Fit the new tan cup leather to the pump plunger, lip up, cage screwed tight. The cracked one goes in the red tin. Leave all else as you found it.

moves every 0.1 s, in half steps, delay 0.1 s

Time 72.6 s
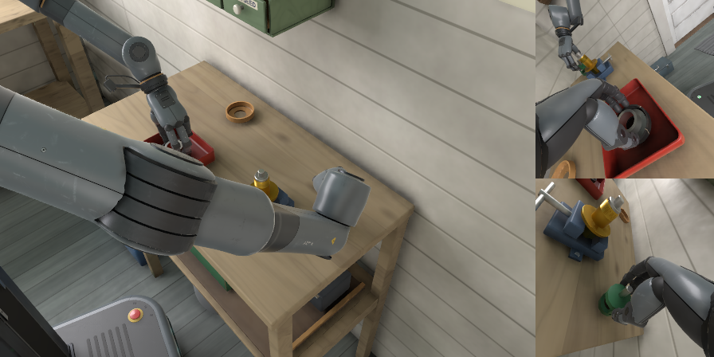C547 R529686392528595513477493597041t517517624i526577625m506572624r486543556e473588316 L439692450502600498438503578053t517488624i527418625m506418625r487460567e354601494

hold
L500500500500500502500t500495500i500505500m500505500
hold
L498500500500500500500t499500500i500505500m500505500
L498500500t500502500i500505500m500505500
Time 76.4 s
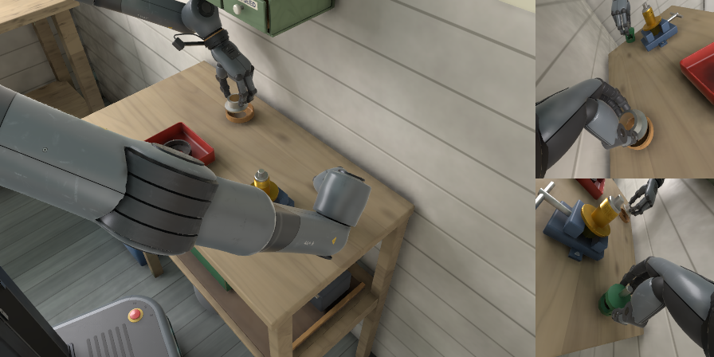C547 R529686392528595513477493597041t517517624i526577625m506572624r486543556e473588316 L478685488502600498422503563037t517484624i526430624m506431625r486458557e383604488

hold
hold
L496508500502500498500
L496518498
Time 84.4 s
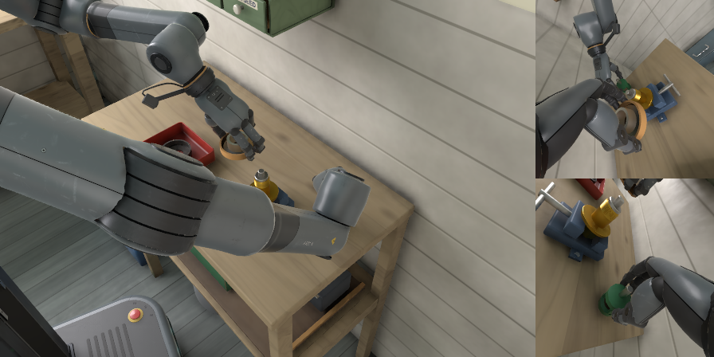C547 R529686392528595513477493597041t517517623i526577625m506572624r486543556e473588316 L485662414519596522424500565069t516497624i527412625m506413624r487458557e389618471

L545498445
L529498463
L512498483
hold
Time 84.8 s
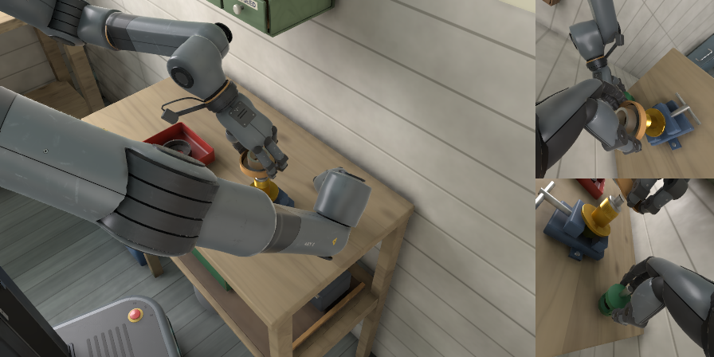C547 R529687392528595513477493597041t517517623i526577625m506572624r486543556e473588316 L493662403518596522425499566069t516497624i527412625m506413624r487458557e397617463

hold
hold
L498508500
L496518500
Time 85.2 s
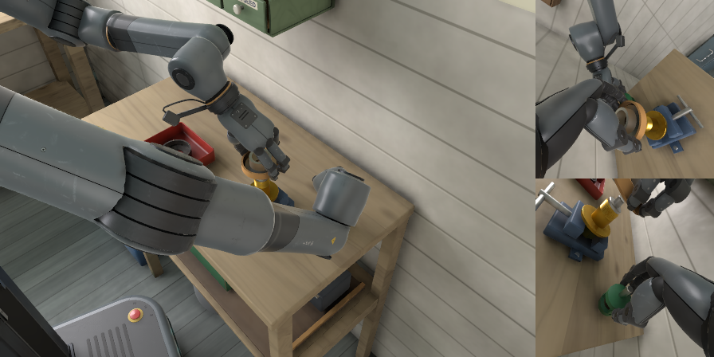C547 R529686392528595513477493597041t517517623i526577625m506572624r486543556e473588316 L493662404519596522425500566069t516497624i527412625m506413624r487458557e397617464

L496528500
L498536502
L498542502
L498542500500500498500
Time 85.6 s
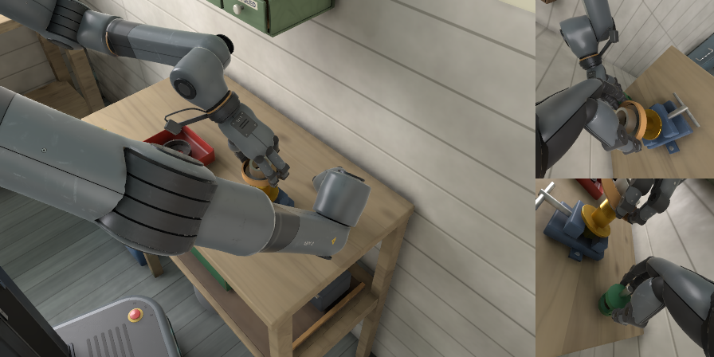C547 R529686392528595513477493597041t517517623i526577625m506572624r486543556e473588316 L493669404519596522425500566069t516497624i527412625m506413624r487458557e396619462

L496544500e497506494
L498540500
L498528502t502485500r500499499
L498516500
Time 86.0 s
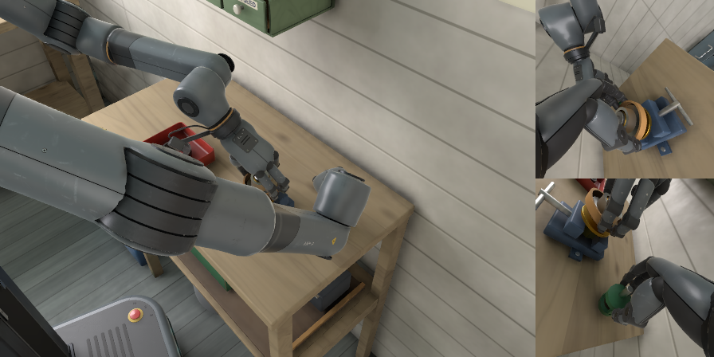C547 R529686392528595513477493597041t517517623i526577625m506572624r486543556e473588316 L493678404519596522425500566069t516497624i527412625m506413624r487458557e395621460

L498506500
hold
hold
Lt501492500i500504500m500504499
L498500500500502500500t500500501i500501500m500501500
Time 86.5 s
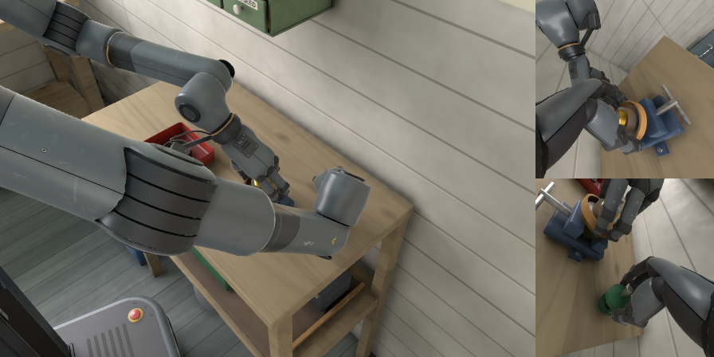C547 R529686392528595513477493597041t517517623i526577625m506572624r486543556e473588316 L493679404520596522425500566069t517498624i527412625m506413624r486457556e395621460

Lt500501500i500499500m500499500
L498500500500500500500t500501500i500498500m500498500
Lt500501500i500498500m500498500
L498496500t500503500i500497500m500497500
L498486500t500506500i501492500m500491500r500502504
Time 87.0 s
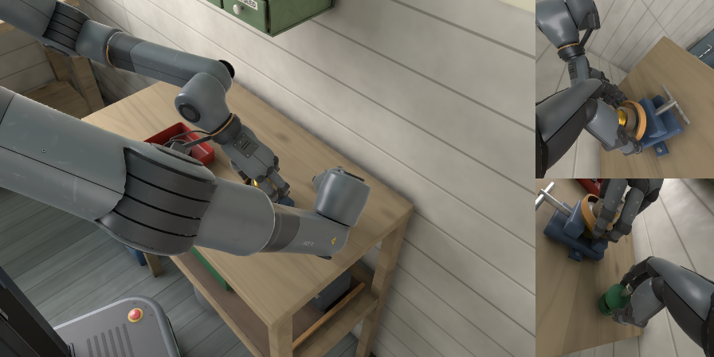C547 R529686392528595513477493597041t517517623i526577625m506572624r486543556e473588316 L493679404520596522425500566075t517501624i528409625m506410624r486457556e395621460

L500470502t500504500m500492500r500503506
L500444500r500502507
L500426500i500499500r500501506
L500430500r500500504e512482516
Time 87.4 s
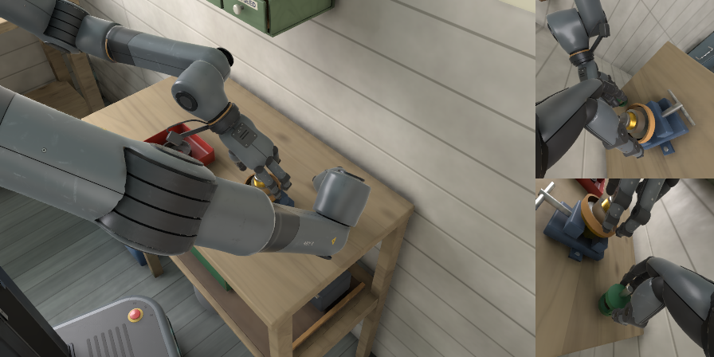C547 R529686392528595513477493597041t517517623i526577625m506572624r486543556e473588316 L493669404520596522425501566087t517505624i528402625m506402624r487460564e395619462

L500446500r500500503
L500470500
hold
hold
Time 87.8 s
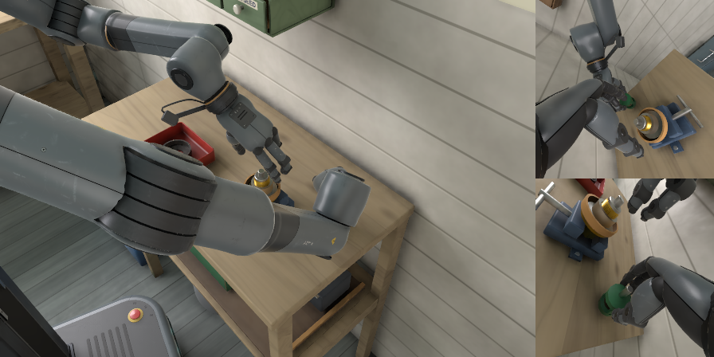C547 R529686392528595513477493597041t517517623i526577625m506572624r486543556e473588316 L493661404520596522425500566087t517505624i528402625m506402624r487460566e397617464

L487498506
L472498515
R498494500 L448498528
R494490501500498500500 L429496538502500500500e431518534
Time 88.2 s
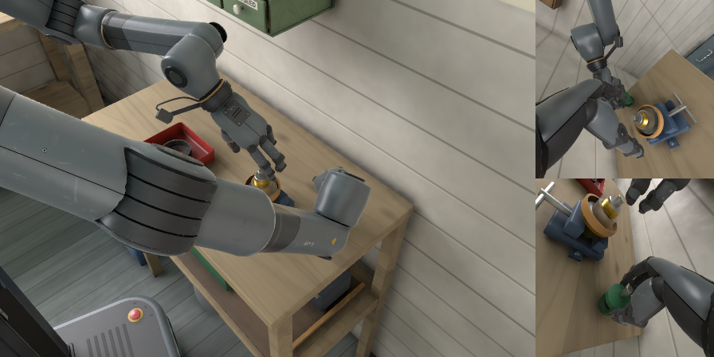C547 R529686392528595513477493597041t517517623i526577625m506572624r486543556e473588315 L487661407520596522425500566087t517505624i528402625m506402624r487460566e391618468

R487476504498490502500 L414496544502500498500e412522531
R479460507496482503500 L408496545e398524524
R470442512493474505500 L406496547502500500500e393516519
R462434513491468509500 L408498547502500500500e390510513
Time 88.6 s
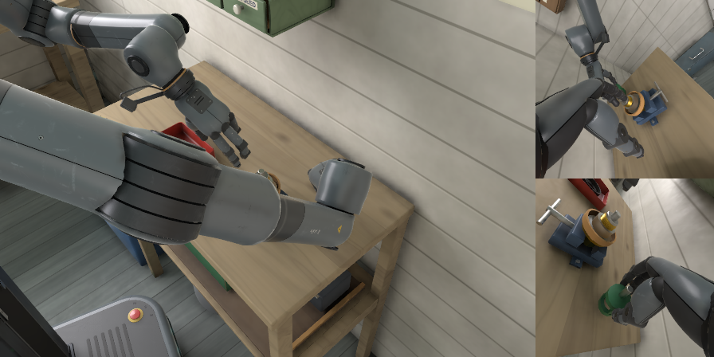C547 R525679394524596514465495594041t516517623i526577625m506572624r486543556e476580316 L468660416521595523425500566087t517505624i528402625m506402624r487460566e370623474

R462426513489466509500 L407498549502500498500e388500512
R462426515489464509500 L407498549
R460426515489464509500e513438526 L408496547502500498500e389476515
R460430515489466509500e509442527 L410496547e389470504
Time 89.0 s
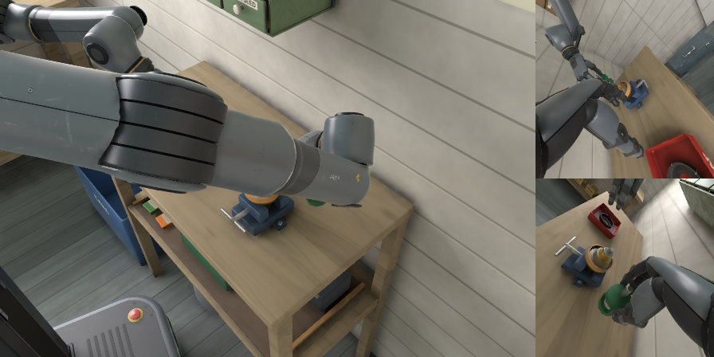C547 R516664397515598511442500582041t516517623i526577625m506572624r486543556e479567319 L449660427522594524425501566087t517505624i528402625m506402624r487460566e346620477

R456440515489466509500e507454529 L412498546504498500500e396454509
R449454518491464509500e506466533 L420498541e406450507
R443474521491464509500 L442498529502500500500e427468491
R441488525489464509500 L464498518e453480490
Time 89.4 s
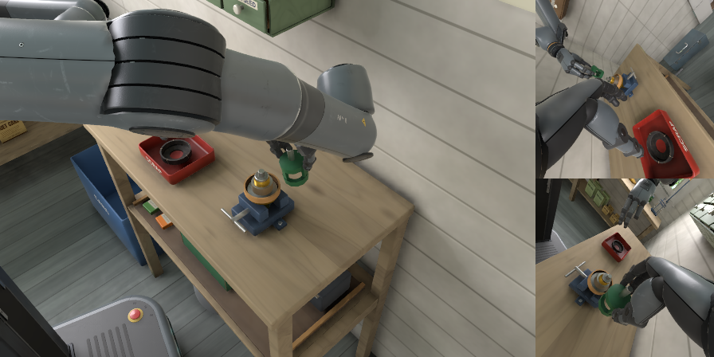C547 R505654400507600507423501564041t516517623i526577625m506572624r486543556e480559326 L432659435523594525425500566087t517505624i528402625m506402624r487460566e325611477

R441496523489466509500 L483500510
R447500522491470507500
R458502515493478507500
R473498509496482503500
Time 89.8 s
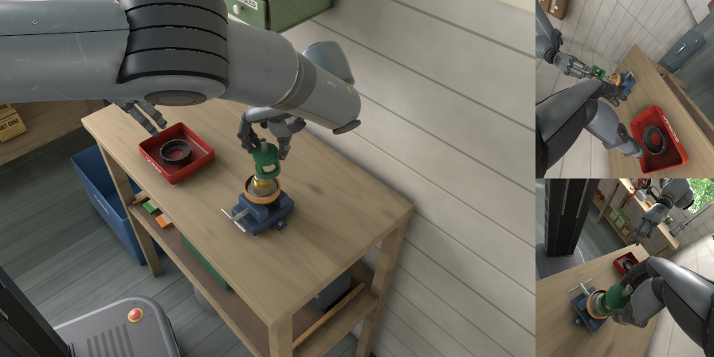C547 R494655404501600501411500545041t516517623i526577625m506572624r486543556e480558334 L430659437522594526425500566087t517505624i528402625m506402624r487460566e322609477

R485496504498472502500
R494496501500454502500
R500498500500426500500
R502500502500410500500
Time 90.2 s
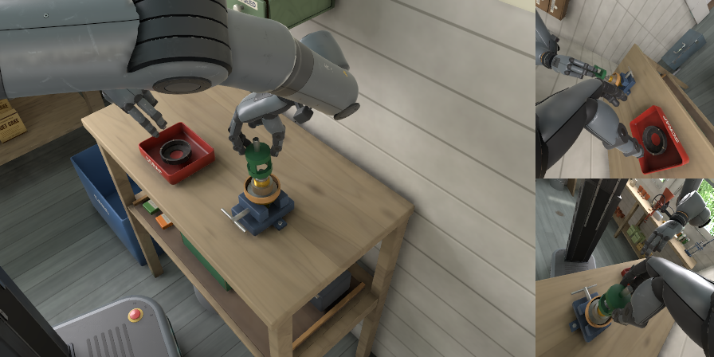C547 R492654404500600500401500512041t516517623i526577625m506572624r486543556e480560343 L430659436522594526425500566087t517505624i528402625m506402624r487460566e323609477

R500498504500418500500
R498498502498440500500
R498496498498468500500
hold
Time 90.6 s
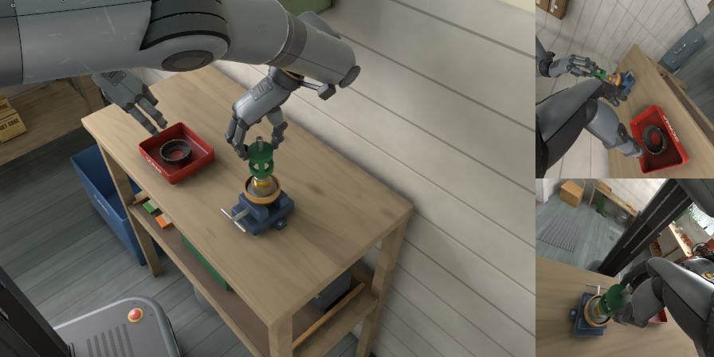C547 R492654405500600500406500467041t516517623i526577625m506572624r486543556e477562353 L430659437522594526425500566087t517505624i528402625m506402624r487460566e323610477

hold
hold
hold
R500498502
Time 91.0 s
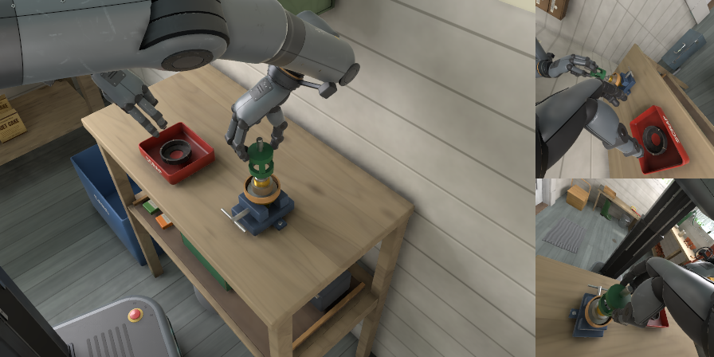C547 R492654405500600500406500467041t516517623i526577625m506572624r486543556e477562353 L430659436522594526425500566087t517505624i528402625m506402624r487460566e323609477

R498500504498498498500t503518497m500497500
R495506505494498497500
R497514508492500499500
R497524508492500499500
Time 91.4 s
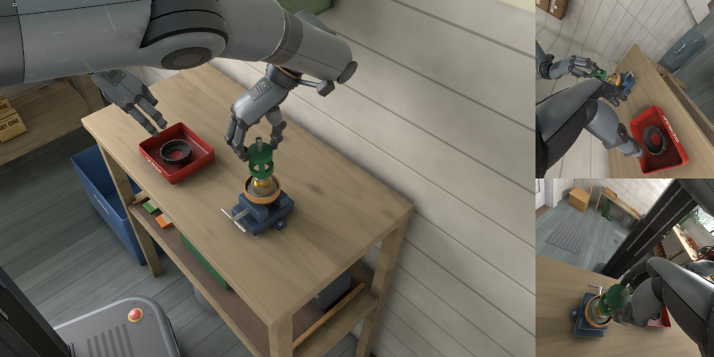C547 R492656406501600496406499466041t517517623i526577625m506572625r486543556e476564356 L430659436522594526425500566087t517505624i528402625m506402624r487460566e323609477

R497528506
R498528502498500498500
R498522500
R498512498
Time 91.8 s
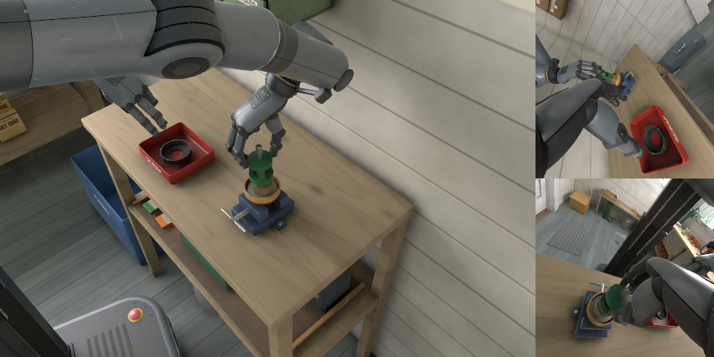C547 R492662406502600494406499466041t517517623i526576624m506572625r486543556e475569359 L430659436522594526425500566087t517505624i528402625m506402624r487460566e323609477

R498506500
hold
hold
hold
Rt501509499i499493499m500499500
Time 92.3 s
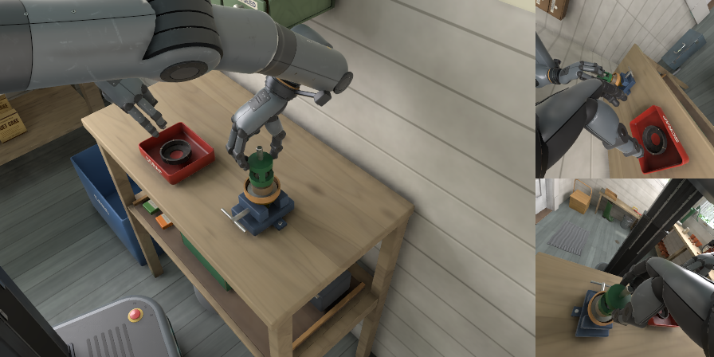C547 R491662406502600494406500466042t517516624i526576624m506572625r486543556e475570360 L430659436522594526425500566087t517505624i528402625m506402624r487460566e323609477

R498504500t500499500i500499500m500499500
R498502500500502500500i500501500m500501500
Rt500499500i500502500m500502500
R502502496504500502500t500499500i500502500m500503500
R503502492506498503500t500498500i500503500m500504500
R503502490508500501500t500496500i500504500m500508500r500498504
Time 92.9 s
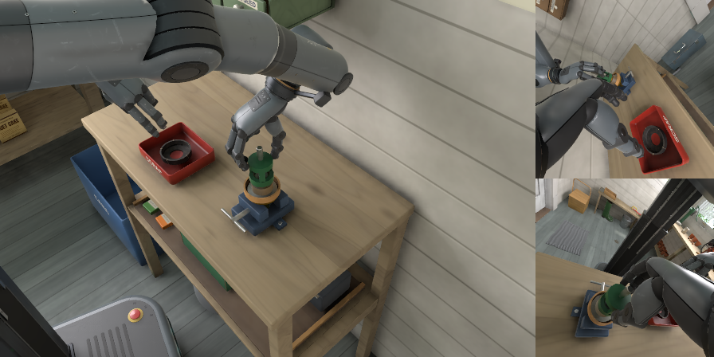C547 R492663406501600496406499466046t516514624i526579624m506574625r486543556e475569358 L430659436522594526425500566087t517505624i528402625m506402624r487460566e323610477

R503500490508500501500t500498500r500497506
Ri500501500m500504500r500498507
Rt501501500r500499506
Rr500500504
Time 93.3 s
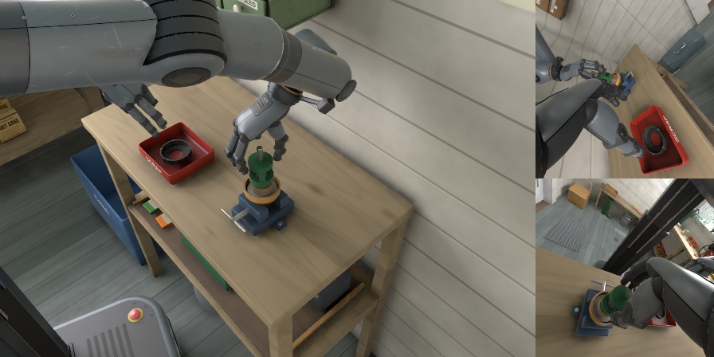C547 R492663405500600500406500466053t516511624i527582624m506581625r487540563e476569356 L430659436522594526425500566087t517505624i528402625m506402624r487460566e323609477

Rr500500503
hold
hold
R500500498
hold
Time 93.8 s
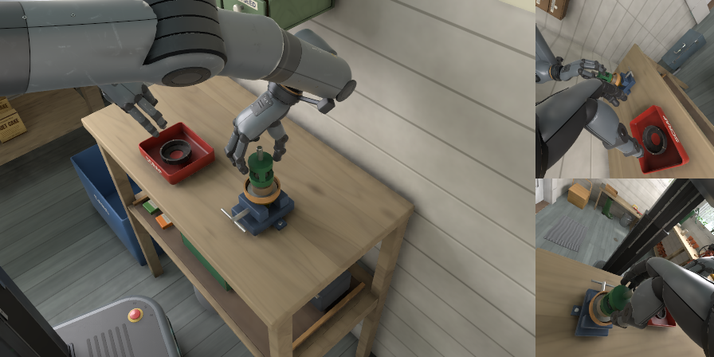C547 R492663405500600500406500466053t517512624i527581624m506581625r487540566e476569356 L430659436522594526425500566087t517505624i528402625m506402624r487460566e323609477

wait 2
Rt500505500i500495500m500495500
R500502498500502500500
R500502498500508500500i500495500m500495500
R500500500500518500500t500502500i500499500m500499500
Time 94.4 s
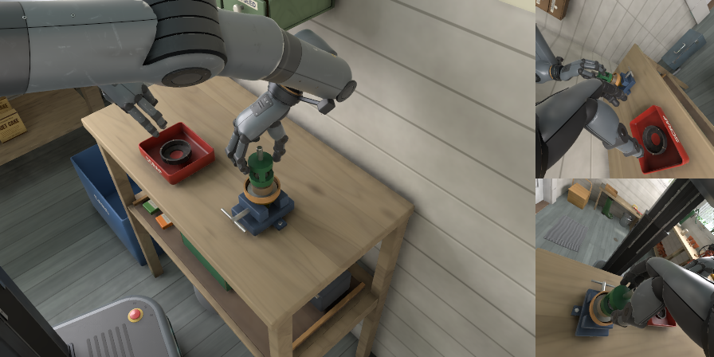C547 R492663405500600500405500467046t517515624i526578624m506577625r487540566e476569355 L430659436522594526425500566087t517505624i528402625m506402624r487460566e323609477

R500500500500546500500t501513498i500495499m500495498r500500498
R500500500502576500500t502523496i499490499m500490497r500500497
R500500498502598500500t503527494i499488498m500488496
R498500498502608500500t503523495i499490498m500490497r500500497
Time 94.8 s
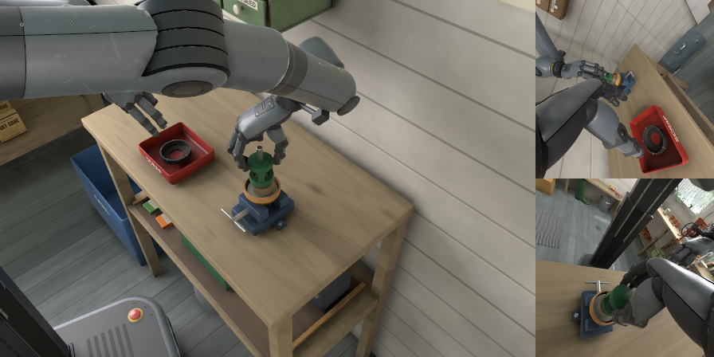C547 R492663405500600500400500508043t516517623i526576624m506575624r487540564e479568343 L430659437522594526425500566087t517505624i528402625m506402624r487460566e323609477

R498498498500612500500i499489498m500489497r500500497
R498498500500614500500t503520496i499490499m500490498
R498498500502614500500t503518497i499491499m500491498r500500497
R498498498502614500500t503516497i499492499m500492498
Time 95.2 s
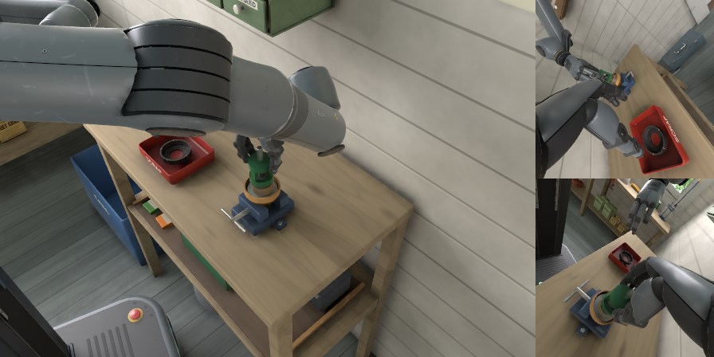C547 R492663405500600499439501579042t516517623i526576624m506575624r487540561e479563323 L430659436522594526425500566087t517505624i528402625m506402624r487460566e323609477

R498498500502612500500t503515498i499493499m500493499r500501497
R498498500500612500500t503513498m500494499
R498498502500612500500t503512499r500501498
R498498504500612498500i499494499r500501498e504460533
